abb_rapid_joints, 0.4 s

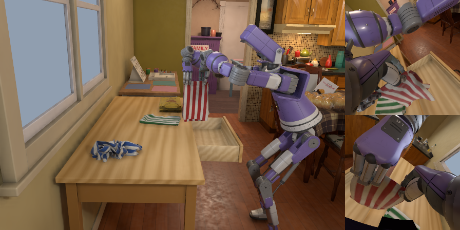R joints 115 20 -47 55 95 -98 -52, 609 -84 1089, 0 5 -100, 4 100 5, 2, tips 16 42 122, 21 58 125, 4 59 124, -13 56 122. L joints 128 20 -80 84 113 -68 -24, 502 -85 1088, 0 -4 -100, -3 100 -4, 1, tips 16 -44 122, 20 -60 124, 4 -59 124, -13 -57 121. Torso joints 390. Base. Camera 757 1765 1450, -2 -95 -30, -100 2 2
T_ROB_R: MoveAbsJ [114.8,20.4,-46.8,54.7,94.6,-97.6,-51.6], vmax, fine, tool0;
T_ROB_R: g_MoveTo 1.6;
T_ROB_R: Set_thumb [16.1,42.1,121.9];
T_ROB_R: Set_index [20.6,58.3,124.7];
T_ROB_R: Set_middle [3.7,59.2,124.1];
T_ROB_R: Set_ring [-12.5,56.0,122.1];
T_ROB_L: MoveAbsJ [128.4,19.6,-79.7,83.6,112.6,-67.6,-23.9], vmax, fine, tool0;
T_ROB_L: g_MoveTo 0.7;
T_ROB_L: Set_thumb [15.6,-43.8,121.5];
T_ROB_L: Set_index [20.4,-59.9,124.0];
T_ROB_L: Set_middle [3.7,-59.1,123.9];
T_ROB_L: Set_ring [-12.8,-57.5,121.4];
Set_torso [390.5];
Set_base [0.0,0.0,0.0];

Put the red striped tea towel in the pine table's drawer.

T_ROB_R: MoveAbsJ [114.9,20.2,-46.9,54.4,94.6,-97.6,-51.8], vmax, fine, tool0;
T_ROB_R: g_MoveTo 0.0;
T_ROB_R: Set_thumb [17.1,50.5,118.5];
T_ROB_R: Set_index [20.3,51.4,122.3];
T_ROB_R: Set_middle [4.0,56.7,122.9];
T_ROB_R: Set_ring [-12.5,56.6,122.0];
T_ROB_L: MoveAbsJ [128.3,19.7,-79.7,83.5,112.7,-67.6,-24.0], vmax, fine, tool0;
T_ROB_L: g_MoveTo 0.0;
T_ROB_L: Set_thumb [16.7,-51.4,118.5];
T_ROB_L: Set_index [20.1,-54.3,122.1];
T_ROB_L: Set_middle [3.9,-57.3,123.2];
T_ROB_L: Set_ring [-12.7,-57.3,121.5];
Set_base [-16.4,-43.8,0.0];
